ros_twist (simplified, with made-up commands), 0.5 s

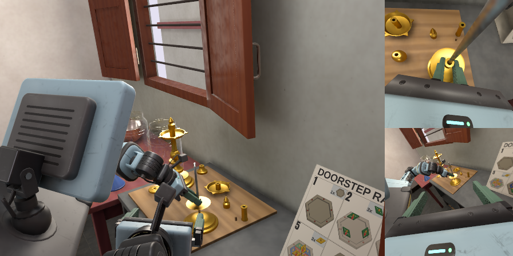R 405 -57 361, 20 94 -28, 96 -24 -11, 110. L 500 398 108, 67 5 -74, 7 -100 0, 19. Base. Camera 420 -587 718, 9 94 -34, 99 -12 -9

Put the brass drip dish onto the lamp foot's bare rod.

right_twist: {linear: {x: 0.000, y: 0.000, z: 0.000}, angular: {x: 0.00, y: 0.00, z: 0.00}}
right_gripper: {position: 0.110}
left_twist: {linear: {x: -0.001, y: -0.002, z: -0.088}, angular: {x: 0.00, y: 0.00, z: 0.00}}
left_gripper: {position: 0.008}
cmd_vel: {linear: {x: 0.000, y: 0.000}, angular: {z: 0.000}}
